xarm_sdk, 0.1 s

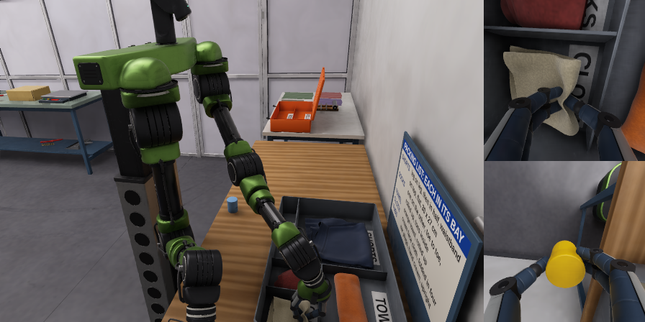R 301 -548 151, 0 0 -100, -22 97 0, 39, tips 0 -29 145, 12 25 146, -12 29 146. L 495 -283 44, -19 0 -98, 98 2 -19, 0, tips 0 7 144, 12 -11 146, -12 -9 146. Base. Camera 510 -933 849, -24 87 -42, 97 25 -5
right.set_servo_cartesian([301.2, -547.6, 151.2, -179.8, 0.0, -167.1])
right.set_gripper_position(261)
right.move_thumb(0.0, -28.6, 145.1)
right.move_index(11.5, 25.4, 145.7)
right.move_middle(-11.5, 28.9, 145.8)
left.set_servo_cartesian([494.7, -282.6, 44.3, -168.8, -0.1, 90.9])
left.set_gripper_position(0)
left.move_thumb(0.0, 7.4, 143.8)
left.move_index(11.5, -10.7, 146.5)
left.move_middle(-11.5, -8.7, 145.8)
base.move(0.0, 0.0, 0.0)

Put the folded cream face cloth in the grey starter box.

right.set_servo_cartesian([300.9, -547.5, 151.3, -179.8, 0.0, -167.1])
right.set_gripper_position(162)
right.move_thumb(0.0, -10.5, 140.0)
right.move_index(11.5, 15.4, 142.8)
right.move_middle(-11.5, 10.9, 140.1)
left.set_servo_cartesian([497.2, -281.8, 46.0, -177.3, -0.3, 90.9])
left.set_gripper_position(41)
left.move_thumb(0.0, 18.4, 143.8)
left.move_index(11.5, -17.7, 145.5)
left.move_middle(-11.5, -17.7, 145.8)
base.move(0.0, -0.1, 0.0)
